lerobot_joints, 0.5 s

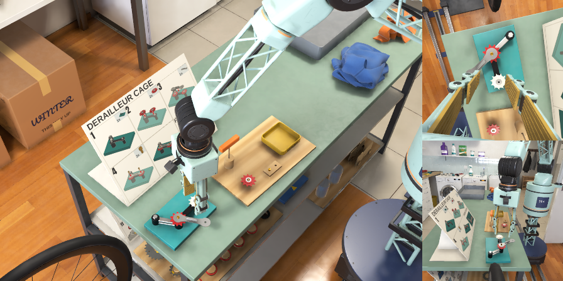R joints 35 51 94 -1 35 -14, 725 -482 113, 1 -1 -100, -34 -94 1, 62. Torso joints 224. Camera 1329 122 1385, -48 -43 -77, -68 74 1
{"j1.pos": 34.6, "j2.pos": 50.8, "j3.pos": 93.8, "j4.pos": -0.6, "j5.pos": 34.5, "j6.pos": -14.2, "grip.pos": 35, "t1.pos": 223.9}

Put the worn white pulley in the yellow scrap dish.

{"j1.pos": 36.3, "j2.pos": 51.1, "j3.pos": 94.7, "j4.pos": -0.3, "j5.pos": 34.0, "j6.pos": -38.3, "grip.pos": 35, "t1.pos": 223.9}
